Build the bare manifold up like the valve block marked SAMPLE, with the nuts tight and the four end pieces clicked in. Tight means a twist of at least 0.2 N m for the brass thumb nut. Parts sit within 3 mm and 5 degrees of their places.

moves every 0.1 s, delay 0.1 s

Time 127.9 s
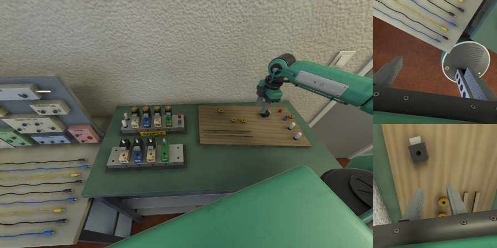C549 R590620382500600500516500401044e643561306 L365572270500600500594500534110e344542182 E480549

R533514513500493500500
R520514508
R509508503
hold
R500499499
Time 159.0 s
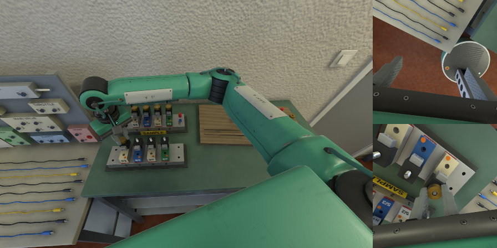C549 R438614330499600500434500425023e529569352 L366570270500600500594500534110e346540182 E480549

R503499498500560500500
R503499497500559500500
R503499497500559500500
R502499497499560500500
R502499497499559500500
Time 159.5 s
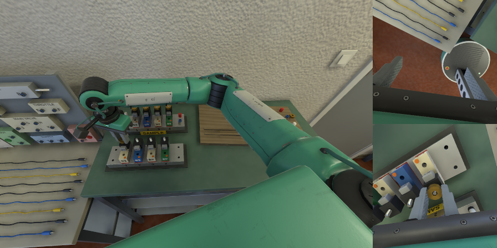C549 R438615330500600500407500537023e528573351 L366570270500600500594500534110e346540182 E480549

R502499498500550500511
R502499498500509500500
R501499498499466500500
R501499499499445500500
R501499500500440500500
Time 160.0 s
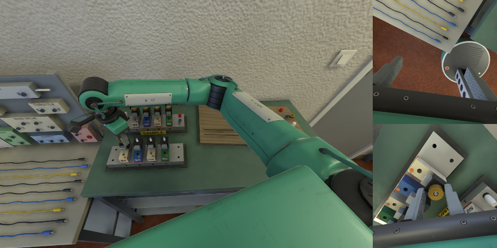C549 R438615330500600500415500553034e527575351 L366570270500600500594500534110e345540182 E480549

R501499500500440500500
R501499499500440500500
R502499499500440500500
R502499499500441501500
R501499500500441501500
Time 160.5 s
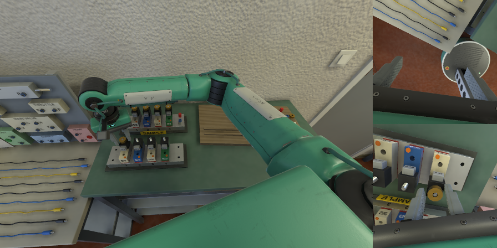C549 R438615330500600500410501456034e528570352 L366570270500600500594500534110e345540182 E480549

R501499500500440500500
R501499499500440500500
R501499499500440500500
R502499499500441500500
R502499499500441500500
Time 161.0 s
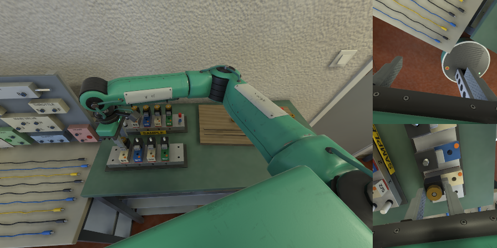C549 R438615330500600500511500401034e528567352 L366570270500600500594500534110e345540182 E480549

R501499499500440500500e500500500
R501499499500440500500
R501499499500440500500
R501499500500441500500
R501499500500441500500
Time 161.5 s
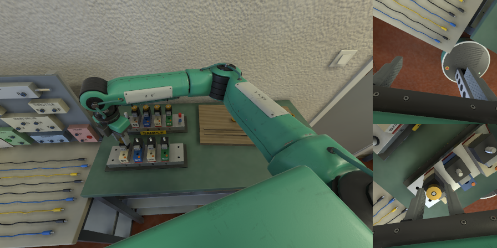C549 R438614330499600500590501456034e528565353 L366570270500600500594500534110e345540182 E480549

R502499499500440500500
R502499499500440500500
R501499499500441500500
R501499499500441500500
R501499499500440500500
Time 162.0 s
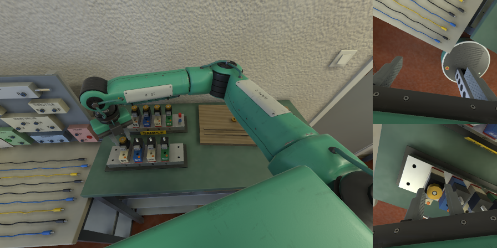C549 R438614330499600500572501569034e529563353 L366570270500600500594500534110e345540182 E480549

R501499500500440500500
R501499500500444500500
R502499499500465500500
hold
hold
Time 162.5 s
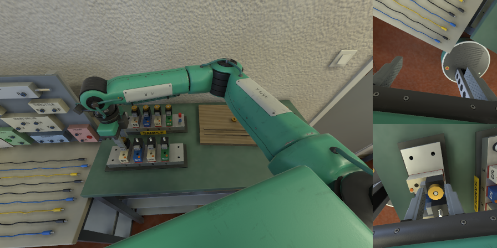C549 R438614330500600499493501600034e529562353 L366570270500600500594500534110e345540182 E480549

R501499500501500500500
hold
R501499499500504500466
R501499499500525500500
R501499498500547500500
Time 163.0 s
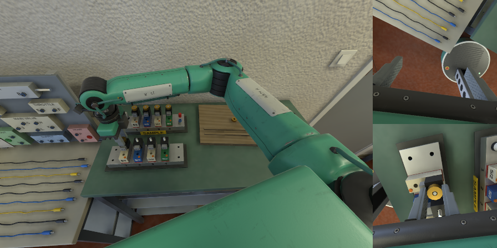C549 R438614330500600500495500600025e528562353 L366570270500600500594500534110e345540182 E480549

R502499498500558500500
R502499498500560500500
R502499498500560500500e498508499
R502499499500560501500
R502499499500560501500
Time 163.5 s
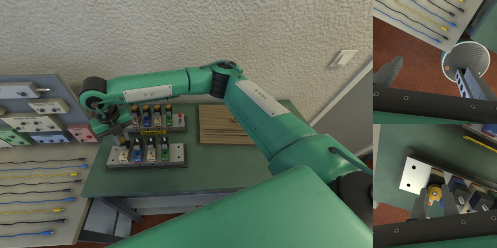C549 R438614330500600500587500548023e528563353 L366570270500600500594500534110e346540182 E480549

R502499499500561500500
R502499499500561500500
R502499499500560500500
R502499499500560500500
R502499499500561500500
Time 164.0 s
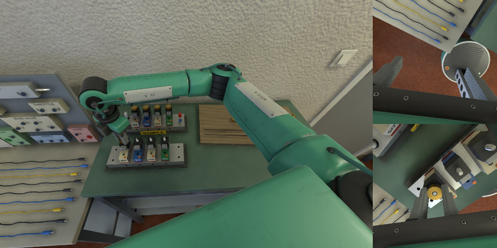C549 R438614330500600500582500443023e528565352 L366570270500600500594500534110e346540182 E480549

R503499499500561500500
R503499499500560500500
R503499499500560500500
R503499498500560500500
R503499498500560500500
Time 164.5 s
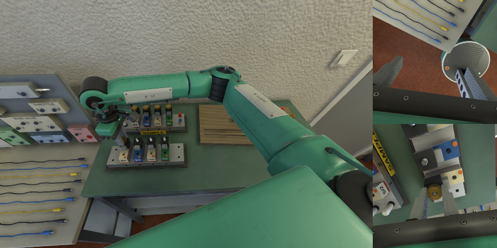C549 R438614330500600500484500401023e529567352 L366570270500600500594500534110e346540182 E480549

R503499498500560500500
R503499498500561500500
R503499498500561500500
R503499498500560500500
R503499498500560500500
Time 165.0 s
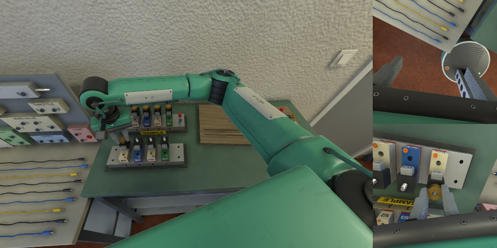C549 R438615330500600500408500461023e528570352 L366570270500600500594500534110e346540182 E480549

R502499498500560500500e496511497
R502499498500560500500
R502499498500560500500
R502499498500551500511
R502499498500510500500
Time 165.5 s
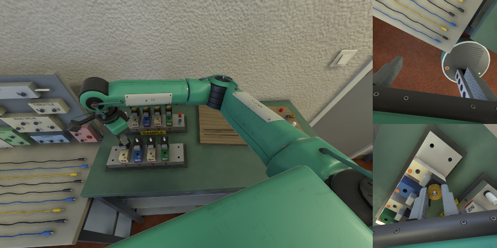C549 R438615330500600500431500572023e528575351 L366570270500600500594500534110e346540182 E480549

R502499499500466500500
R501499500500445500500
R501500500500441500500
R501499499500440500500
R502499499500440500500
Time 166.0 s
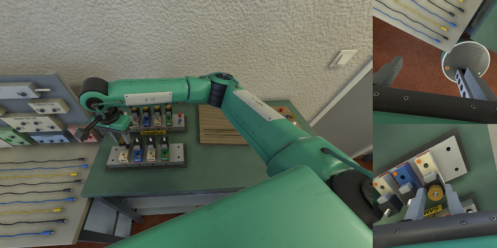C549 R438615330500600500401500510034e528573351 L366570270500600500594500534110e345540182 E480549

R502499499500441500500
R501499500500441500500
R501499500500440500500
R501499499500440500500
R501499499500440500500
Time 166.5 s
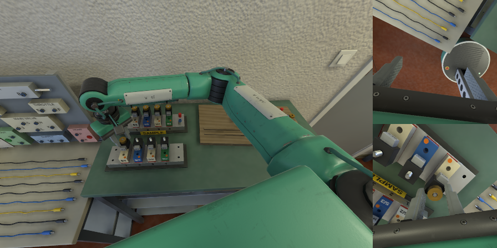C549 R438615330500600500447500415034e528569352 L366570270500600500594500534110e345540182 E480549

R501499499500440500500
R502499500499441500500e500500500
R502499500499441500500
R501499499500440500500
R501499499500440500500
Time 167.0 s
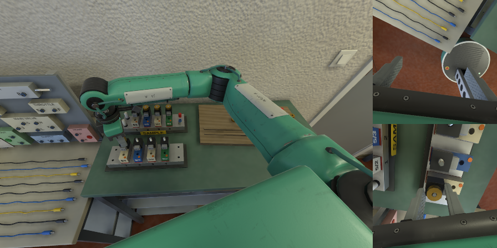C549 R438615330500600500543500410034e528567353 L366570270500600500594500534110e345540182 E480549

R501499499500441500500
R501499499500441500500
R501499499500440500500
R501499499500440500500
R502499500499440500500
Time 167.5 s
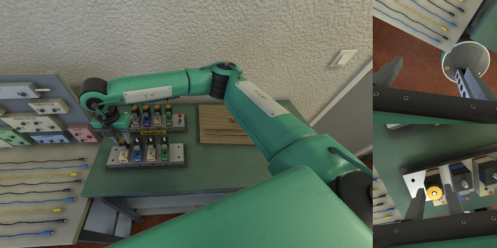C549 R438615330500600500600500499034e528564353 L366570270500600500594500534110e345540182 E480549

R502499500499441500500
R501499499500441500500
R501499499500440500500
R501499499500440500500
R501499500500449500466
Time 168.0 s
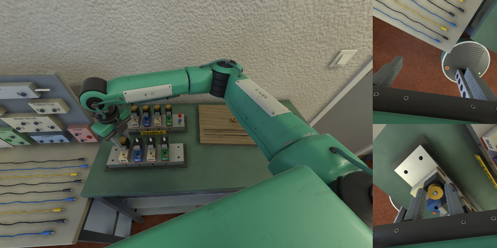C549 R438615330500600500545500589034e528562353 L366570270500600500594500534110e345540182 E480549

R501499499500490500500
R501499499500534500500
R501499498500556500500
R501499498500561500500e501506500
R501499499501561500500
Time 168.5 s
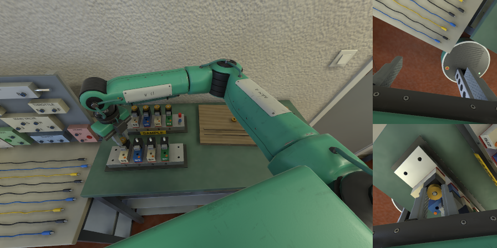C549 R438615330500600499558500581023e528562353 L366570270500600500594500534110e345540182 E480549

R502499499501560500500
R502499499500560500500
R502499499500560500500
R502499499500560500500
R502499499500560500500
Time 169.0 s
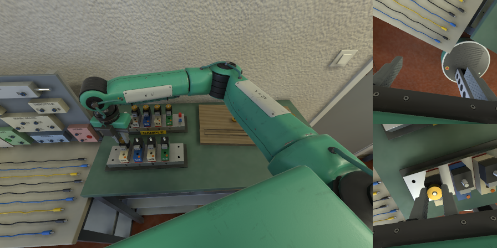C549 R438615330500600500598500483023e529564353 L366570270500600500594500534110e346540182 E480549

R502499499500559500500
R503499499500559500500e499508499
R503499499500560500500
R503499499500560500500
R503499499500560500500
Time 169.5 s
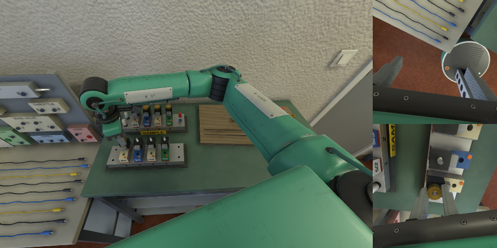C549 R438615330499600500528500404023e529567352 L366570270500600500594500534110e346540182 E480549

R503499498500560500500
R503499498500560500500
R503499498500557500500
R503499498500545500500
R503499498500532500500
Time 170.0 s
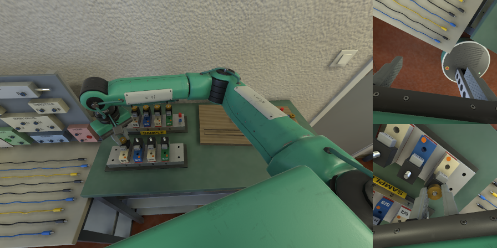C549 R438615330499600500429500430023e529569352 L366570270500600500594500534110e346540182 E480549

R503499498500525500500
R503499498500523500500
R503499498500522500500
R503499498500522500500
R503499498500522500500
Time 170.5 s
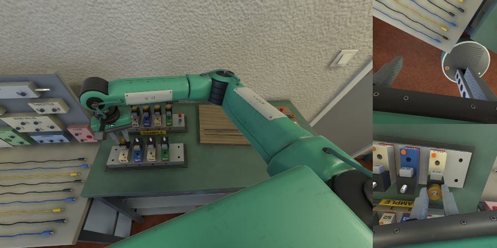C549 R438615330499600500406500466023e528570352 L366570270500600500594500534110e346540182 E480549

R503499498500522500500
R502499498500523500500
R502499498500521500500
R502499498500513500500
hold
